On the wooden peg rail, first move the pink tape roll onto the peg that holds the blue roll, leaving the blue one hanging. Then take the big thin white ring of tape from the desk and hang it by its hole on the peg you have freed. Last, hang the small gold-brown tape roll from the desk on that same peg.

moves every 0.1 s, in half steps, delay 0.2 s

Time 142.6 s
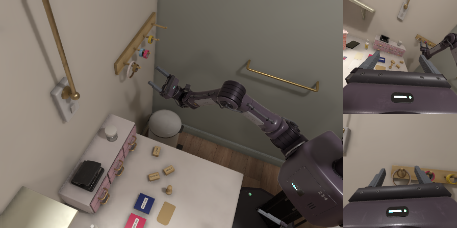C555 R496728471421443520536482592080e574689414 L582723302418507557551462578110e674781248

done
